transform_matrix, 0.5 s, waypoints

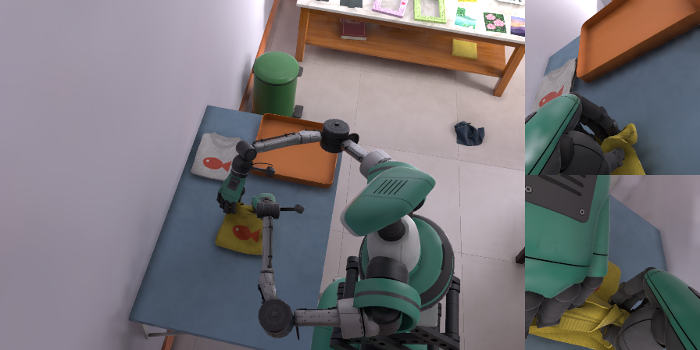R 599 -138 62, 0 0 -100, 25 97 0, 5, tips 16 40 122, 21 60 125, 4 60 124, -12 56 122, -28 58 110. L 480 -134 62, -1 1 -100, -27 96 1, 7, tips 15 -38 123, 22 -61 125, 4 -60 125, -13 -57 122, -27 -58 109. Base. Camera 347 862 1705, 9 -57 -81, -98 -21 4
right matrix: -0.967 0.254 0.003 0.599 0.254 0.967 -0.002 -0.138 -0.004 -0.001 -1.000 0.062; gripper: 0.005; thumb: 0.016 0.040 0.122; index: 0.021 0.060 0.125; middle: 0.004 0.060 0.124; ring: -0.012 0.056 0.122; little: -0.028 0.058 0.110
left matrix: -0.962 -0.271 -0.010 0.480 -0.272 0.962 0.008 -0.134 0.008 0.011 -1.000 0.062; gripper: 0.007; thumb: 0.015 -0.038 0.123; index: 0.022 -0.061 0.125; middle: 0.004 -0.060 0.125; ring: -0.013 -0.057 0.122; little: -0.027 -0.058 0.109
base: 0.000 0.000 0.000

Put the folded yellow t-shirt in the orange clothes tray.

right matrix: -0.967 0.254 0.003 0.599 0.254 0.967 -0.002 -0.119 -0.004 -0.001 -1.000 0.092; gripper: 0.000; thumb: 0.017 0.054 0.116; index: 0.020 0.049 0.121; middle: 0.004 0.056 0.122
left matrix: -0.962 -0.271 -0.006 0.479 -0.271 0.962 0.001 -0.115 0.005 0.003 -1.000 0.092; gripper: 0.000; thumb: 0.017 -0.054 0.116; index: 0.021 -0.049 0.121; middle: 0.005 -0.055 0.123
